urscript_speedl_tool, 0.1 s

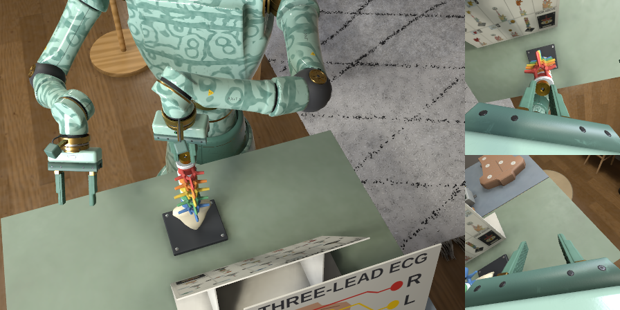R -360 997 627, -2 76 -65, -100 0 4, 61. L -106 905 685, 1 100 -2, -99 1 13, 26. Base. Camera 1218, 0 80 60, 100 0 0

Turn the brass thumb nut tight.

speedl(in_tool([0.000, 0.000, 0.000, 0.00, 0.00, 0.00]), a=5) # right
rq_move(114) # right
speedl(in_tool([0.001, 0.000, 0.000, -0.03, -0.07, 2.15]), a=5) # left
rq_move(252) # left
set_base([0.000, 0.000, 0.00])
